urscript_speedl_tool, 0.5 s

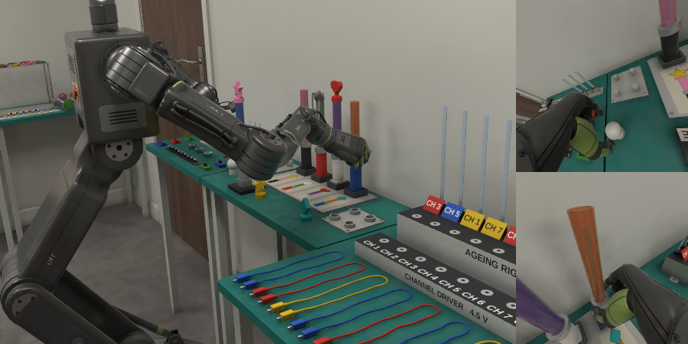R 240 491 1589, 24 75 62, 93 0 -36, 17, tips 14 24 124, 15 69 125, 7 43 71, -10 40 63, -21 39 56. L -112 527 1869, 0 100 0, -58 0 -81, 33, tips 15 -14 124, 15 -80 125, 6 -43 74, -10 -40 66, -22 -39 59. Base. Camera 1352, -2 31 95, 100 6 0

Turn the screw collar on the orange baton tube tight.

speedl(in_tool([0.000, -0.004, 0.001, -0.85, -0.01, 0.93]), a=5) # right
rq_move(249) # right
set_thumb([-0.002, -0.017, 0.005]) # right
set_index([-0.001, 0.017, 0.006]) # right
set_middle([0.000, 0.000, -0.003]) # right
set_ring([0.000, 0.000, -0.003]) # right
set_little([-0.002, 0.000, -0.002]) # right
speedl(in_tool([-0.001, -0.001, 0.001, 0.00, 0.00, 0.00]), a=5) # left
rq_move(167) # left
set_thumb([0.000, 0.000, 0.000]) # left
set_index([0.000, 0.000, 0.000]) # left
set_middle([0.000, 0.000, 0.000]) # left
set_ring([0.000, 0.000, 0.000]) # left
set_little([0.000, 0.000, 0.000]) # left
set_base([0.000, 0.000, 0.000])
